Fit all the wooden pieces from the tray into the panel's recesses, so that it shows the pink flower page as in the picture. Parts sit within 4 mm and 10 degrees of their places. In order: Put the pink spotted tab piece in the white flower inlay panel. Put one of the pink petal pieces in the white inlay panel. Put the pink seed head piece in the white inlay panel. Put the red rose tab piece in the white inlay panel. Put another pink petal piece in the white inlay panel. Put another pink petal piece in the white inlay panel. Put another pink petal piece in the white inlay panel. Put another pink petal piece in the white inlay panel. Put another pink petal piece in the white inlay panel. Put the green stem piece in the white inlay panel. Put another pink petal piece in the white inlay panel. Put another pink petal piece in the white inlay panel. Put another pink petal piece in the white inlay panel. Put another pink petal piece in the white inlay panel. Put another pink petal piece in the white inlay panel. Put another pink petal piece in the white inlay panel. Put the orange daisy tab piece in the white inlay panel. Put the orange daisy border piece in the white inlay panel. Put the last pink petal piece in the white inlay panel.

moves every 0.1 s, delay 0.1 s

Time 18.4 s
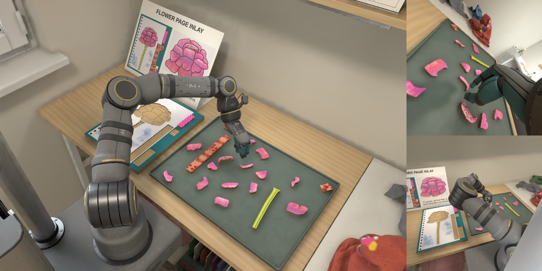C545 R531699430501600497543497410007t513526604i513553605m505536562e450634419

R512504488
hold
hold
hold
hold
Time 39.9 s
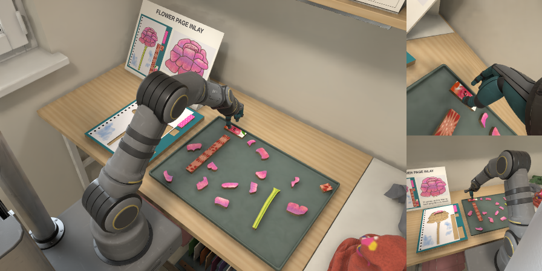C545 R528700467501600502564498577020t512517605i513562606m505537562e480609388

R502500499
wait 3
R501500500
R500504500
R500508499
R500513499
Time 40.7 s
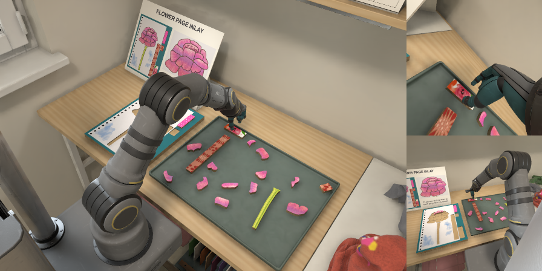C545 R529700466501600502564498577020t512517605i513562606m505537562e480610388

R500515499499500500500
R500514500
R500511500t500504500i500495500
R501507500t500506500i500492500
R500506499t500506500
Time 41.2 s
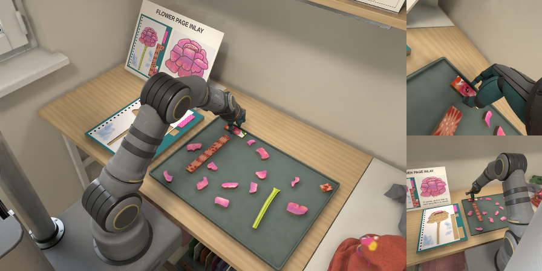C545 R529705466501600502564498577019t512518605i513561606m505537562e480611391

Rt500505500i501491499
Rt500505500i501490499
Rt500504500i501489499
Rt500505500
Rt500505500i502488499
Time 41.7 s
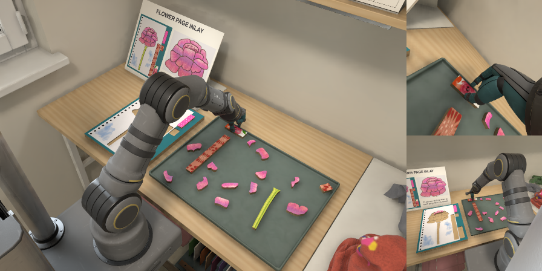C545 R529704467502600503564497577009t513526605i512558607m505537562e480611391

Rt500505500i502487499
Rt500505500i502486498
Rt500503499i502487497
Rm500500498
R499506498t500503498m500500497
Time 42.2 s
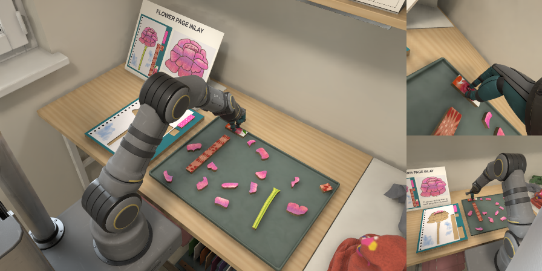C545 R529704467502600503564497577003t513530605i513553608m505537562e480611391

R499501498
R499496498m500500498
R495489496499497500500
R489483495500494500500
R478480490500487500500
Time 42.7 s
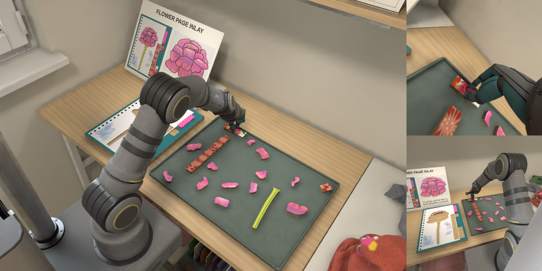C545 R529704466501600501564498577005t512527605i513551607m505537559e480611390

R466482485500480501500
R453486479500471501500
R441491475500464501500
R430494471500458500500
R423496468500453500500i500498499m500500499e530508436
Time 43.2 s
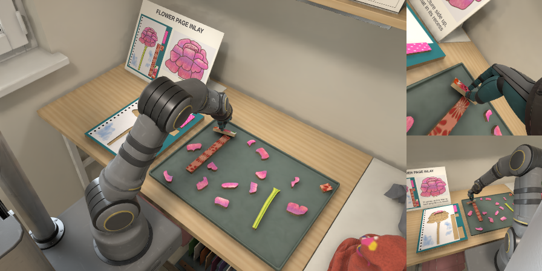C545 R516698460501600501541498591000t513531604i514544605m505537559e482605376

R422497467500452500500t500499501i500500501m500500504
R442496475501463501500t500501501i500499500
Rt500502501
Rt500504500
R496499499t500505500i500499500
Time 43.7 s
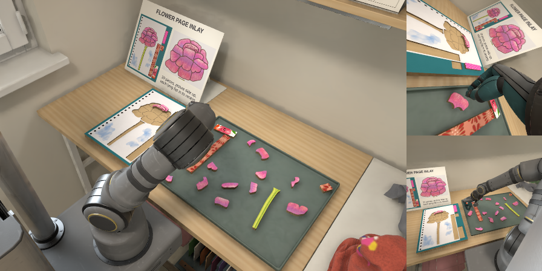C545 R490697449500600502489498599000t513532605i514543605m505537562e492608357

Rt500504499i500497499m500500499
Ri501496499m500500497
R502500501500501500500t501504498i501495498
R506500503500503500500m500500497
R512500506500507500500
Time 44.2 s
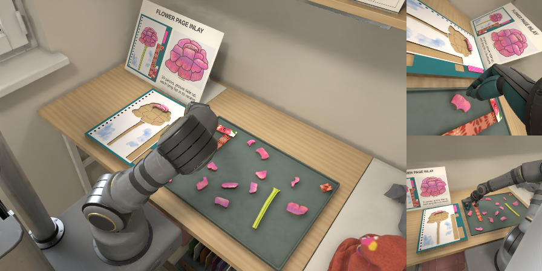C545 R490697449499600502487498599000t512534604i514543605m505537560e493609356

R520500511500513500500
R530501516500519500500t500503499i500497499
R541501522500525500500t500497500i499503501m500500501
R549502526500530500500t500488500i499514501m500500503
R553502528500533499500t500483500i498520500m500500504
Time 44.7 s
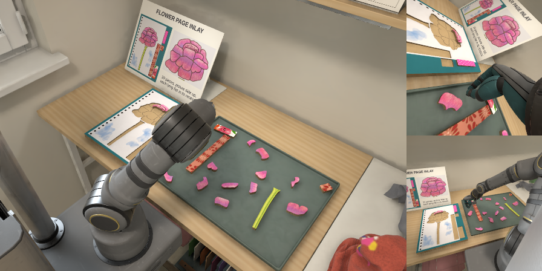C545 R499698454499600501508499600000t512532604i514545606m505537559e488606365

R552501528500533499500i499515499
R546501525501529498500
R538501520501524498500i500503500
R527503514501517498500
R518504509500511499500
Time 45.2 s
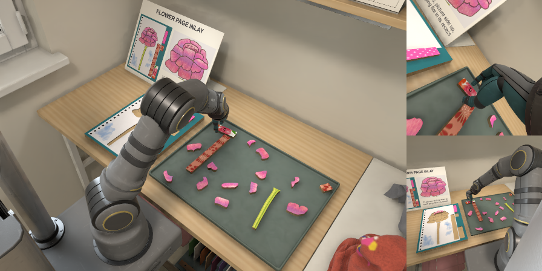C545 R516699464500600501543499590020t512517604i513562605m505537563e482606380

R510503505500506499500
hold
hold
hold
hold
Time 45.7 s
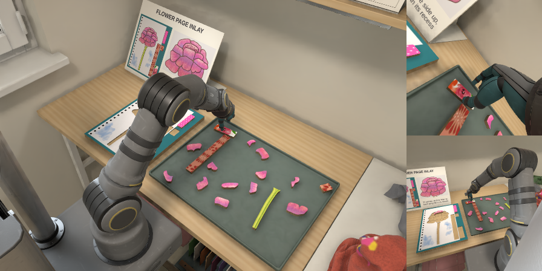C545 R520700466501600502552498586021t512516604i513563606m505537563e480607385

hold
hold
hold
R500501500
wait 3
R500504499
R500508499
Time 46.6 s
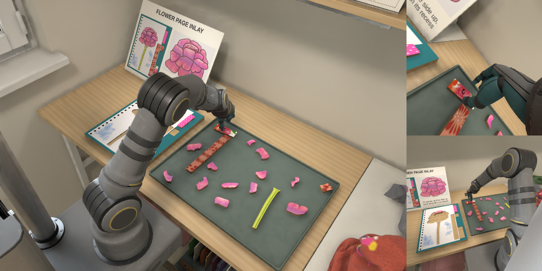C545 R520700466501600502552498586021t512516604i513563606m505537563e480607385

R500513499
R501515499
R501514500
R501511500t500503500i500496500
Rt500506500i500494500
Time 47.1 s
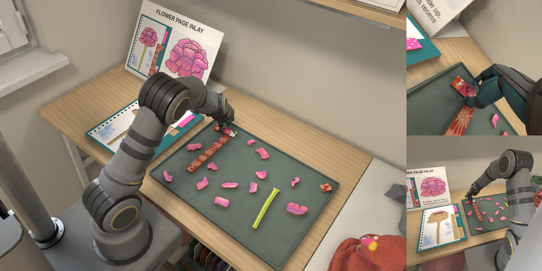C545 R520705466501600501551498586021t512516604i513563606m505537563e480609387

Ri500494500
Rt500504500i500494500
Rt500501500i500496499
Rt501502500i501496499m500500498
Rm500500497
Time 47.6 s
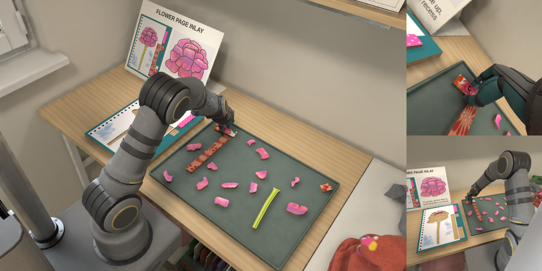C545 R520706466501600502551498586014t512520605i512557606m505537563e480609388

R500496499t501503499
R500490499t500504499m500500498
R496484498500498500500
R491480495500494500500
R480480490500488501500
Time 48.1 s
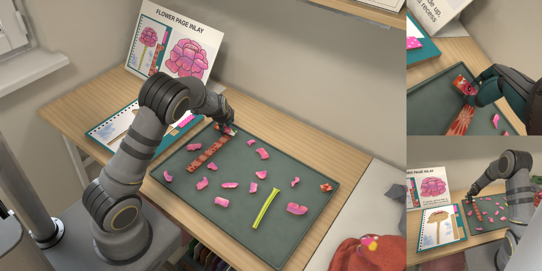C545 R520704466501600502551498586014t513520604i513557606m506537559e480609387

R470482485500481501500
R458486479500474501500
R448490475500468500500
R439494471500462500500
R432496469500458500500e530513444
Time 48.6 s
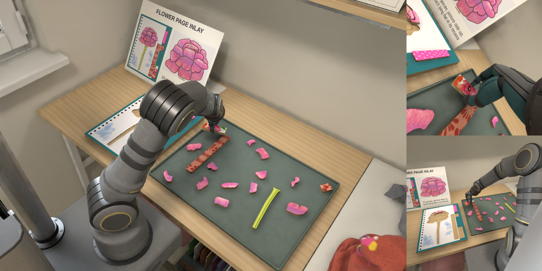C545 R508698460500600501529499596014t513520604i513557606m506537559e484605373

R429497467501456501500e534521445
R428496466501455501500e535528450
R428496466501454501500e533532459
R428497466501454501500
R432499468501457501500
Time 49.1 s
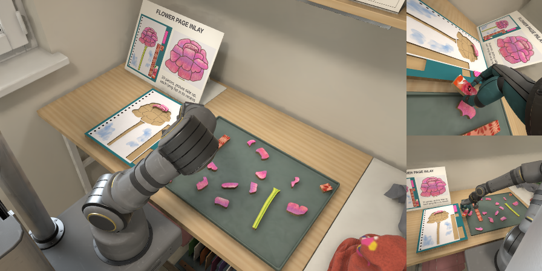C545 R481697447500600501473499596014t513520604i513557606m506537559e495611354

R437500470500461501500
R447502475500467501500
R457503479500473501500
R469505485500480501500
R479506490500486501500
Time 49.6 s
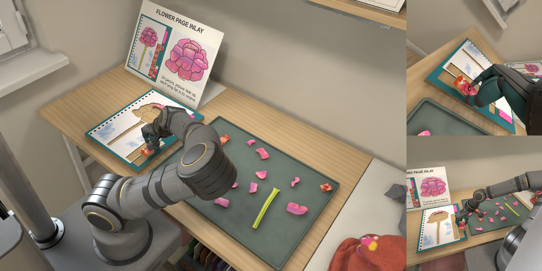C545 R458698436499600502430498571014t513520604i513557606m506537559e503621350

R488506495
R494505498
hold
hold
hold
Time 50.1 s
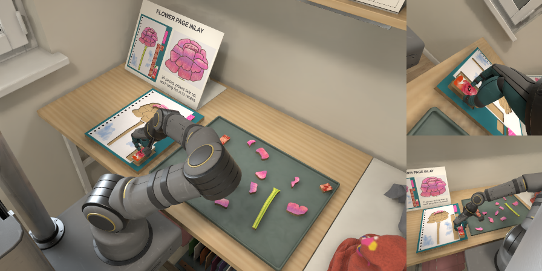C545 R453700433498600502422498562014t513520604i513557606m506537559e505623352

hold
R501503500500501499500
R500505500501502499500
R500508499
R500508499501502499500
R500508500
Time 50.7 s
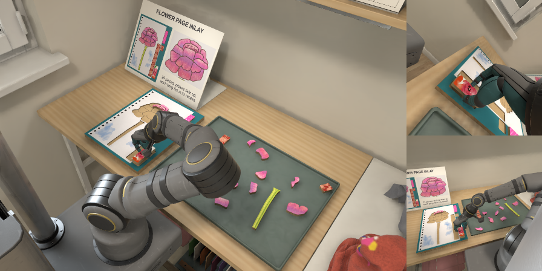C545 R453701433499600502423498563014t513520604i513557606m506537559e504622352

R500506500
hold
R501502500
R501501500t501503499m500500499
hold
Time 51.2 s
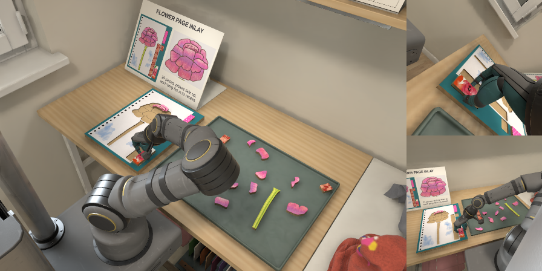C545 R452703433499600503423498564014t513520604i513557605m506537559e504622353

hold
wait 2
R501499500
R501500500500499500500
hold
hold
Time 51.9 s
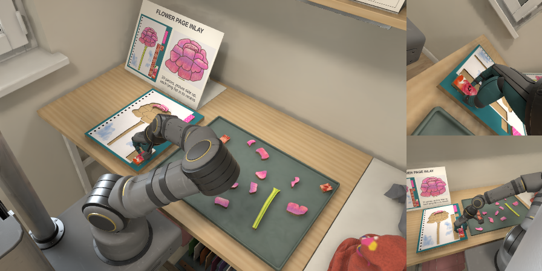C545 R453703433500600503423498564015t513520604i513557605m506537558e504622353

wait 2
Rt500502500i500499500
Rt499500500i500499500
Rt500499500i500501500
Rt500498500i500502500
Rt500497500i500503500
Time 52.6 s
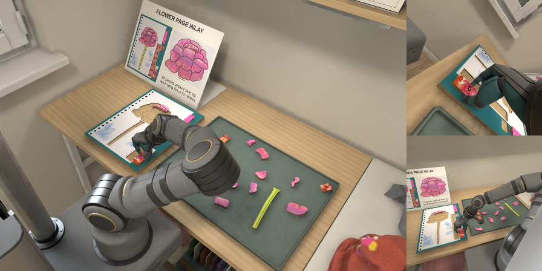C545 R453703433500600503423498563016t513519604i513558606m506537558e504622354

hold
Rt500499500i500503500m500500502
Rm500500503
R501497500m500500503
R501492500m500500502
R503489498
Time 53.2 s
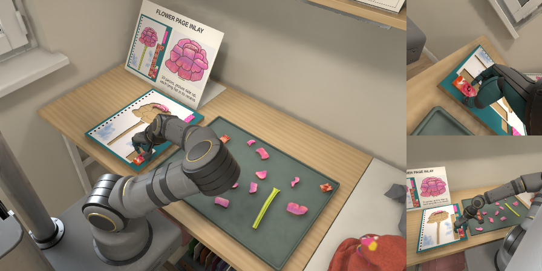C545 R453703433500600503423498563020t513517604i513562606m506537561e504622353

R506489496500499500500m500500501
R513490491500497500500t500495500i500505499
R523490485500495500500t500493500i500507499
R534491477500493500500i500506500
R544493470499492501500
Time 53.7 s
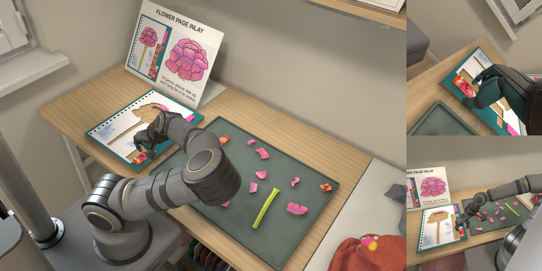C545 R456700431500600503421498562026t513513604i513566605m506537562e505624348

R552496464499490501500
R558498460499488500500
R563499457499487500500
R565500455499486500500
R566500454499486500500e492524473
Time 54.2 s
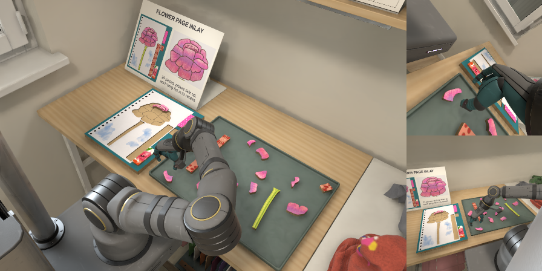C545 R475698418499600503414498551030t513510604i513569605m506537562e504636329

R566500454499486500500
R564501456498486500500
R561502458498487500500
R553503464498489499500
R544504470498491499500
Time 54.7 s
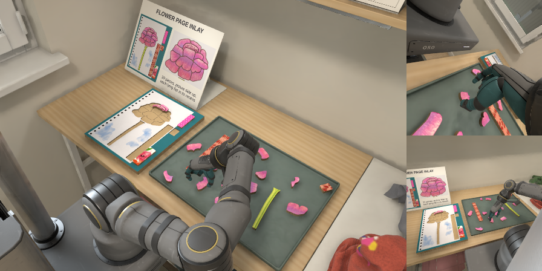C545 R500698401498600502406497534031t513510604i513569605m506537562e502643321

R533505477499493499500
R524506484499495500500
R515505490
hold
hold
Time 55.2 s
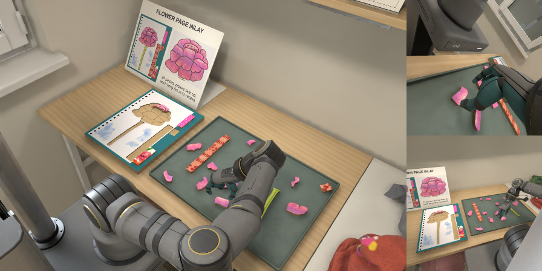C545 R514700392498600501403498526030t513510604i513569605m506537562e502645321

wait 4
R500500501
hold
hold
R500504501
R500508501500499499500
R500513501
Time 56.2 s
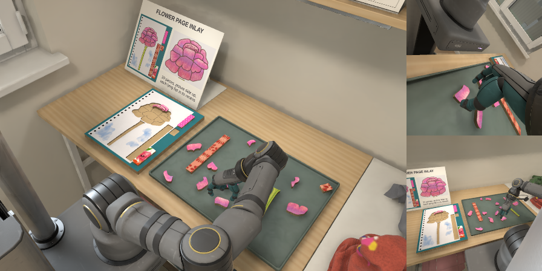C545 R514700391498600500403498525030t513510604i513569605m506537562e502645321

R500515500e502509500
R500514500500500500500
R500511500t500504500i500498500
R500507500t500506500i500495500
hold
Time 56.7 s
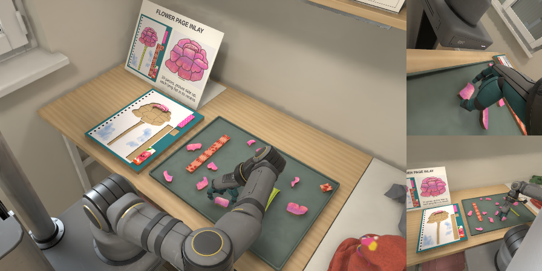C545 R514705392498600501403498524030t513510604i513569606m506537562e503648321

Rt500504500i500495500
Rt500501500i500498500
Rt500502500i500497500m500500498
Rt500503500i500496500m500500497
R500495501t500504500
R500490501m500500498
R498485505
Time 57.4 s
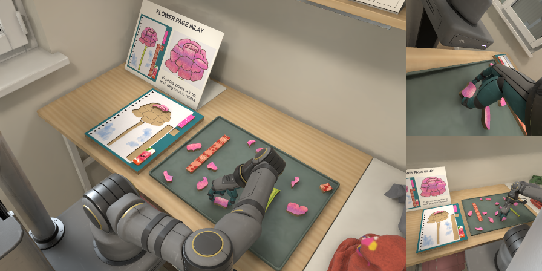C545 R514706391498600501403498525024t513514605i513565606m506537559e503648321

R495483510500501500500
R489483520
R483484530500502500500
R477488542500503500500
R471491551500504500500e515496528
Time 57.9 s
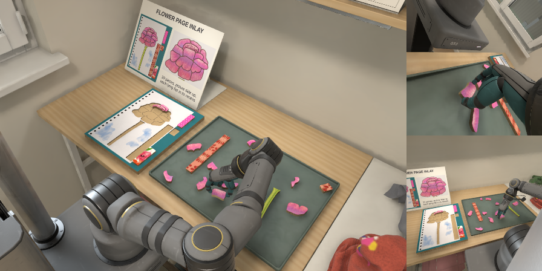C545 R512700396499600501403499525024t513514605i513565606m506537559e504645323

R466495560500505500500
R462497566500505501500
R460499569501506501500
R460499571501506500500
R460500571501506500500e513497557
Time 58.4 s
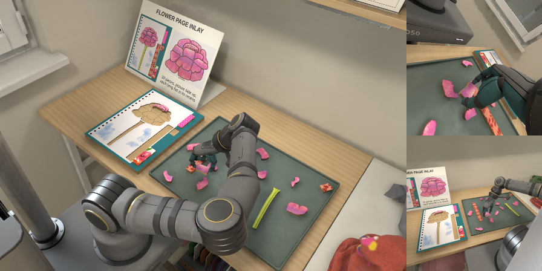C545 R499698418499600500405499531024t513514605i513565606m506537559e510643337

R459500571501506500500e509498561
R459500571501506500500e505499564
R459500571501506500500e499498567
R459500572501506500500e494499567
R459500572501506500500e488500569
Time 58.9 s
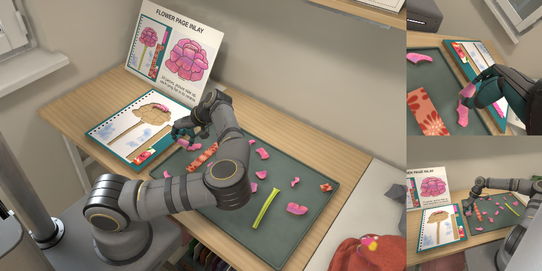C545 R483698445499600500408499538024t513514605i513565606m506537559e513641361

R459500572501506500500e483503567
R460500571501506500500
R462500567501505500500
R465501561501505500500
R471503551501504500500
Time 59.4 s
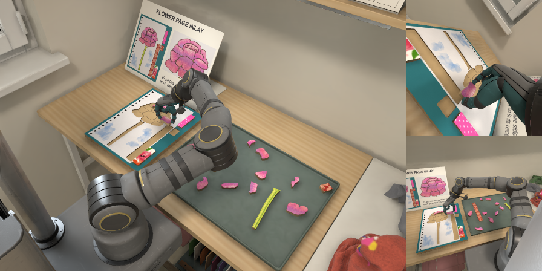C545 R467698473498600500411499545024t513514605i513565606m506537559e506642387

R476504542501504500500
R484505530
R489505520501502499500
R495504511
hold
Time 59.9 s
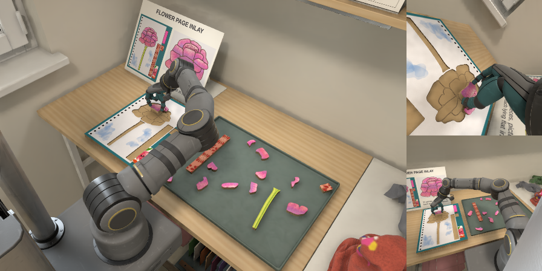C545 R457699488498600500413498549024t513514605i513565606m506537559e497645402

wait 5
R501499499
hold
hold
R501500499
R502501499
R502503499
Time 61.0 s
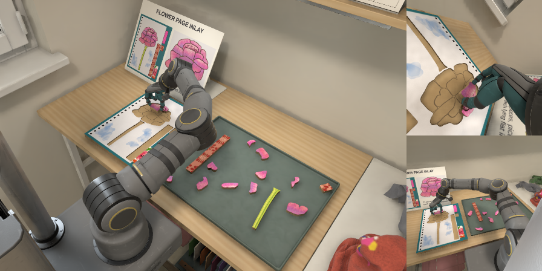C545 R457700490499600501413499549024t513514605i513565606m506537559e496645403

R502505499
R501504499
hold
hold
hold
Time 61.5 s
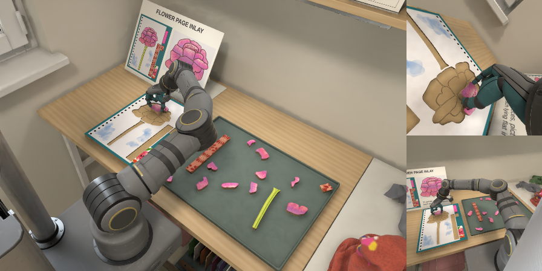C545 R457702489499600501413499549024t513514605i513565606m506537559e496646403

R501501501
R501503502
R501505502
R501505501
R501504501
Rt499503500
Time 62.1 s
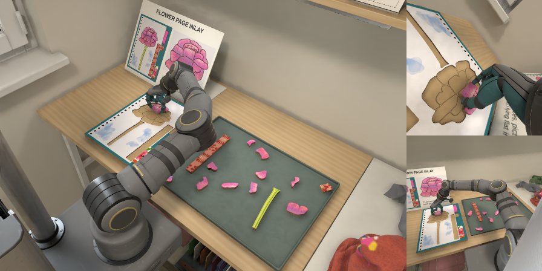C545 R457703490499600500413499549024t513514605i513565606m506537559e496647403

Rt500501500i500499500
Rt500499500i500501500
R500499499i500502500
Rt500498500i500502500
Rt500497500i500503500
Ri500503500m500500501
Rm500500502
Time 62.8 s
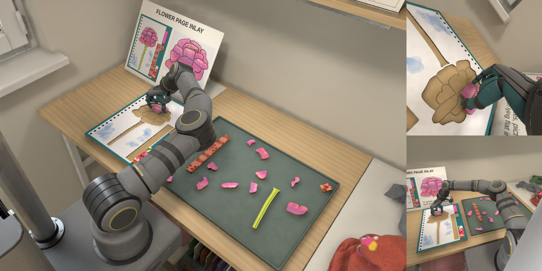C545 R457704490499600501413499549029t512511605i513568606m506537559e496647403

Ri500500499m500500503
R500495500
R501490499
R505488498500501501500
R511488495500502501500t501503500i500497501m500500501
R522489490499505501500t501508500i500491501e512496485
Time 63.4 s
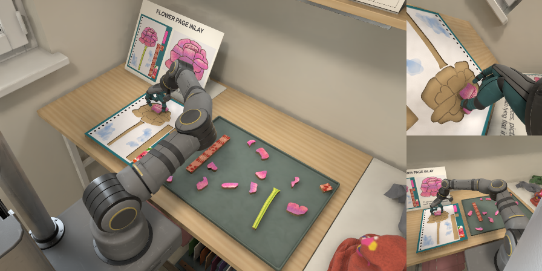C545 R458701490499600501413498550029t512511605i513568605m506537562e496646402

R533490485500507500500t500512500i500488500e517494477
R546491478500510500500t500506500i500493500e522492469
R557494474500513500500t500504499i500496499m500500499e525494461
R567496469500515501500t500501500i500497500m499500500e525493457
R573498467500516501500e523495453
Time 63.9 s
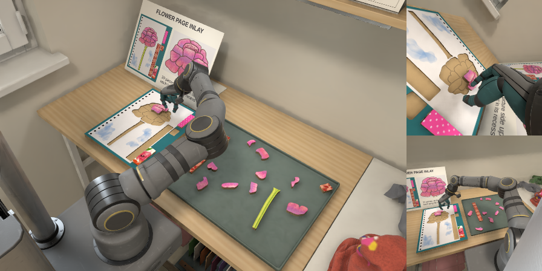C545 R473698483498600501420498559014t513520604i513558605m506537562e502643394

R577499465500517500500t500502499i500496499m500500499e520496453
R578499464500518500500t500502500i500498500m500500501e517499455
R578500464500518500500t500502500i500497500m501500500
R578500464500518500500t500503500i500497500m500500499
R578500464500517500500t500501500i500501500m500500501
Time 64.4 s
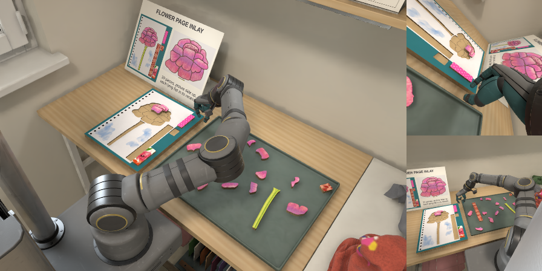C545 R502698471498600502435497576010t513522604i513554605m505537562e511642376

R578500464500517500500t500501500i500501500m500500501
R573500466500516500500i500502500m500500501
R568501469500515500500
R557503474500513500500e503509486
R546505479500511500500
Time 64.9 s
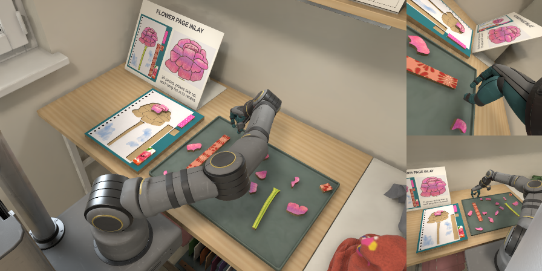C545 R531698458498600503453497588009t513524604i513555605m505537563e513643365

R532506485500508500500
R522506490500505499500
hold
hold
R502500499
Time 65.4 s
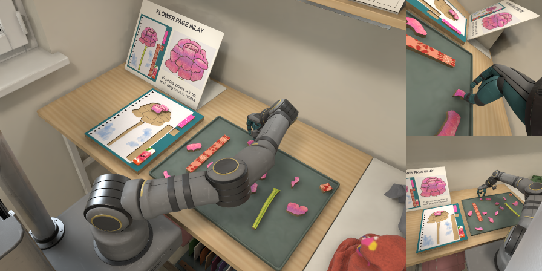C545 R542700453499600503462497592009t513524604i513555605m505537563e514646363

hold
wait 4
R499500501
hold
hold
hold
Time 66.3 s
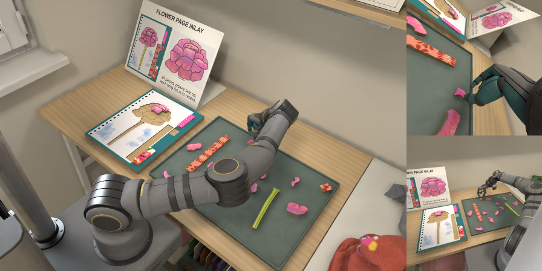C545 R543700453499600503462497592009t513524604i513555605m505537563e514646363

hold
R500504500
R500508500
R500513499
R500515499
R500514499
R500512500t500503500i500498500
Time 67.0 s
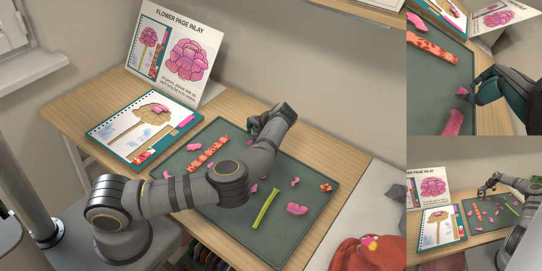C545 R542703453499600503462497592009t513524604i513555605m505537563e514648363

Rt500505500i500496500
Ri500496500
Rt500504500i501495500
Rt500504500i501495500
Rt500502499i500497499m500500499
